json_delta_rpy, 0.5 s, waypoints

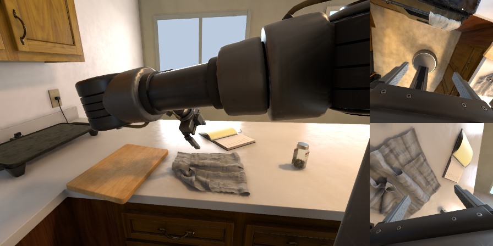R 249 -742 154, -41 -47 -78, -20 -79 58, 110. L 455 -45 404, 0 0 -100, 0 -100 0, 110. Camera 249 -50 432, 9 -95 -31, -100 -8 -2

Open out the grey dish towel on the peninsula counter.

{"right": {"position": {"x": 26.9, "y": 27.3, "z": -46.6}, "rotation": {"roll": 13.3, "pitch": -17.6, "yaw": -23.3}}, "left": {"position": {"x": 0.0, "y": -0.2, "z": 0.3}}}
